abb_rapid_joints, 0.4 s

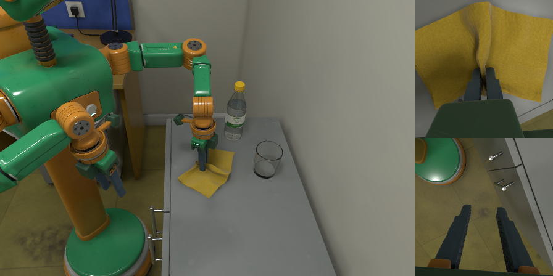R joints 94 30 -72 109 -81 100 -23, 327 -58 142, 3 14 -99, 97 24 7, 36. L joints 92 58 -103 105 85 -77 64, 367 228 14, 5 1 -100, 28 -96 0, 6. Torso joints 726. Camera 761 -264 738, -45 57 -69, 76 65 5
T_ROB_R: MoveAbsJ [93.6,30.2,-71.9,109.4,-80.8,99.5,-23.1], vmax, fine, tool0;
T_ROB_R: g_MoveTo 36.2;
T_ROB_L: MoveAbsJ [91.7,57.9,-103.0,104.8,85.3,-77.2,63.8], vmax, fine, tool0;
T_ROB_L: g_MoveTo 6.1;
Set_torso [725.9];

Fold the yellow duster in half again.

T_ROB_R: MoveAbsJ [93.7,30.3,-71.8,109.8,-80.6,99.6,-22.6], vmax, fine, tool0;
T_ROB_L: MoveAbsJ [94.8,60.1,-100.2,106.5,88.9,-80.5,63.1], vmax, fine, tool0;
T_ROB_L: g_MoveTo 0.3;
